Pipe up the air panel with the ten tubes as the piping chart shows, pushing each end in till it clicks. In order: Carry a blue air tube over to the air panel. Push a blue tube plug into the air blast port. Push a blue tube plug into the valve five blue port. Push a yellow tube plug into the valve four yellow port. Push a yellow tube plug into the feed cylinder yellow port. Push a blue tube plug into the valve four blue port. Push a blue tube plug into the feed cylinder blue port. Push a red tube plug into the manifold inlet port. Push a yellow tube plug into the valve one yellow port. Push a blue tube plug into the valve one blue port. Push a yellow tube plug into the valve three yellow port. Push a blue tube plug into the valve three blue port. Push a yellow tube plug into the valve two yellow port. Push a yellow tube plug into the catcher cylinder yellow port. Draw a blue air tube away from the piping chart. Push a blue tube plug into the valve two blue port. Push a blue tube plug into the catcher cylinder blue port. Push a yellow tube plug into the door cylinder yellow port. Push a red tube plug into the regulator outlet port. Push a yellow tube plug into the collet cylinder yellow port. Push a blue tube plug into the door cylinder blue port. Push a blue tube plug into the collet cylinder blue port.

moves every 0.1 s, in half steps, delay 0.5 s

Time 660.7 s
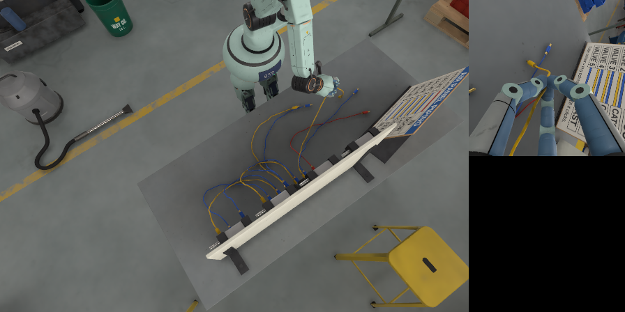C568 R587773434566567534569463438000t500494648i505503648m494505647e530659459

R464542481501498497500
R464544481501498497500
R464546481503498497500
R466544480503500497500
R466544480502500495500
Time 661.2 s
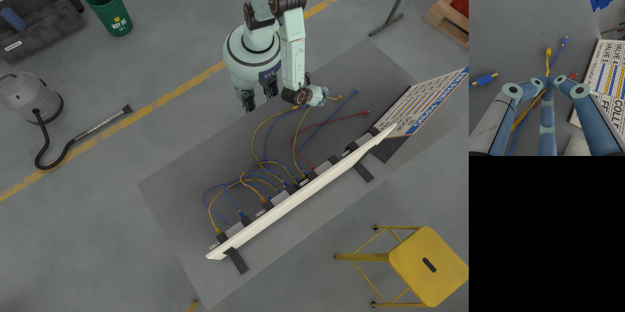C568 R577784429566567536571463440000t500494648i505503648m494505647e527666449

R469540483
R474534488501500497500
R487518492
hold
R500500500
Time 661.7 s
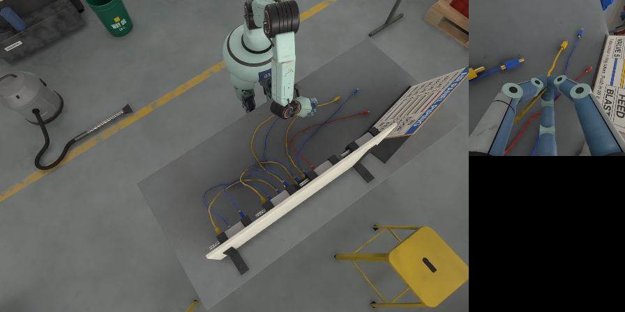C568 R567796424567563538570462440000t500494648i505503648m494505647e522677438

hold
hold
Rm513492492
Rt500506495i493495494m507495494
Rt500493498i505503498m495502498
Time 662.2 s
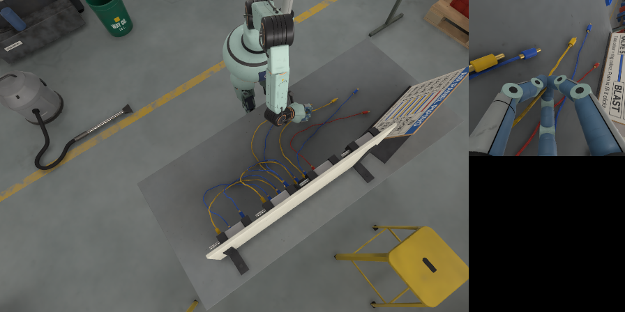C568 R563802422568562539570461440000t500494648i505503648m494505647e519684432

Rt500485498i514508499m487506499
Rt500484499i515509500m486508500
Ri512507501m489506501
Ri506503501m495503501
Rt500500501i502501500
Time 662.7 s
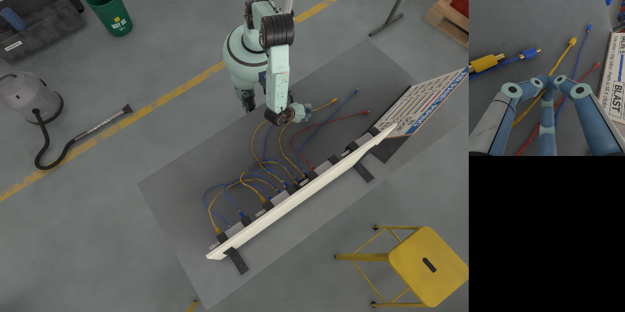C568 R563802422568562539570461440000t500493648i505503647m494504647e519684432

hold
R500496500m501500500
R501492502
R506482504
R513474508
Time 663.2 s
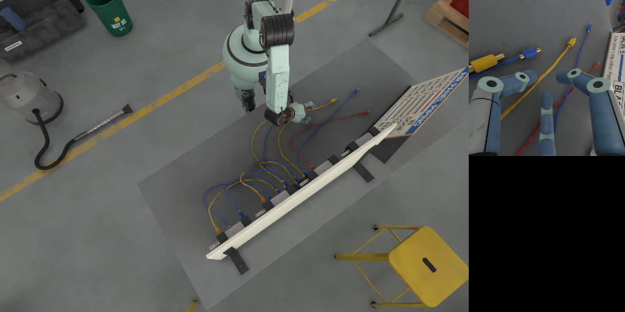C568 R563802422568562539570461440031t500476646i520512647m480512647e519684432

R529468517501500497500
R549468530
R565486539501498497500
R576506541501498497500
R572524536503494497500
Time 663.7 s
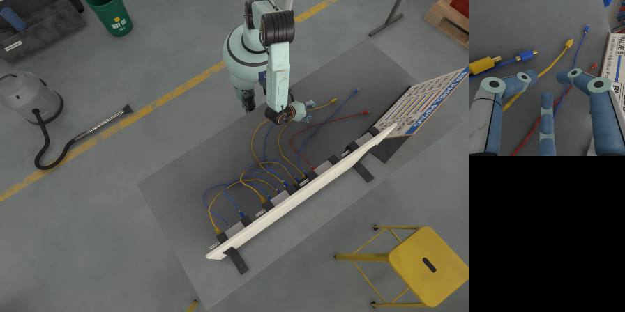C568 R564799422568562539570461440030t500477647i520512646m480512647e519682433

R561532527501492497500
R545530518501492497500
R530522513501494497500
R517512507
hold
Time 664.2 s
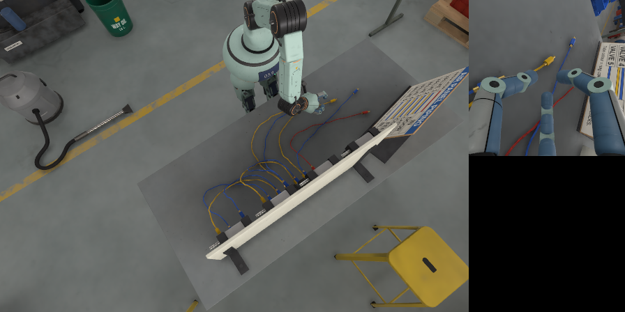C568 R579796431569560541570460440030t500477647i520512646m480512647e528678438

hold
hold
R508504506500506500500
R519506512500512500500
R522508514498518501500
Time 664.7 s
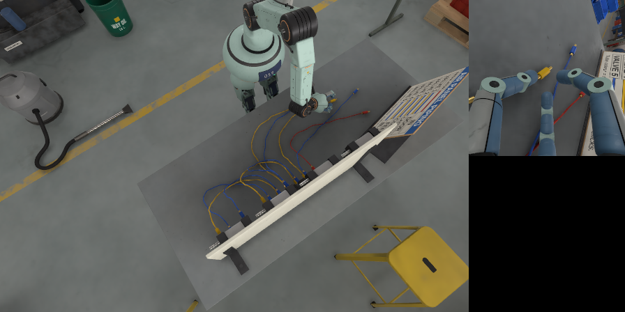C568 R589801435567558545572460444030t500477647i520512646m480512647e537684437

R520510514498522501500
R517516513500522500500
R517522511500518500500
R513528506500510500500
R506528504t500507499i496497500m505497500
R503520501500502500500t500511500i490494500m510494500
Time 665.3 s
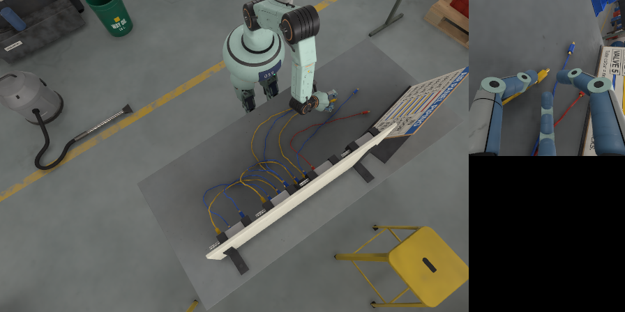C568 R592803437571559539568460438030t500477647i520512646m480512647e539684438

R502516499m507492500
R502514499t500496502i496498500m497497501
R504514499t500496500i499500498m500494498
Rt500499499i496498496m504491495
R501510497t500502499i493496495m507490495
